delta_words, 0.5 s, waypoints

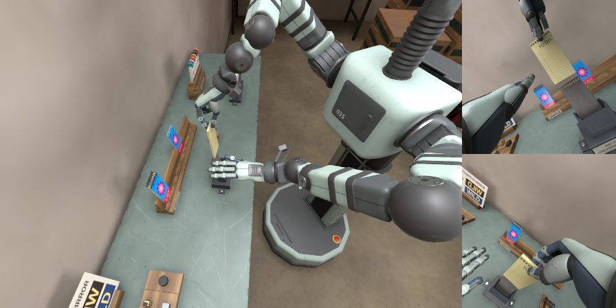R -63 472 465, 9 96 -27, -98 13 12, 1, tips 13 32 104, 20 46 105, 5 46 105, -8 35 48. L 6 600 374, -49 83 26, 87 49 8, 25, tips 47 -87 62, 22 -120 81, 3 -129 86, -15 -122 82. Base. Camera 758, 0 80 60, 100 0 0

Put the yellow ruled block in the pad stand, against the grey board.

R right 9 down 62 near 1 ccw 1 close 1t501508497i500496498m500496498r500500500 L left 1 down 1t500500500i500500500m500501501r500500499 B500500500
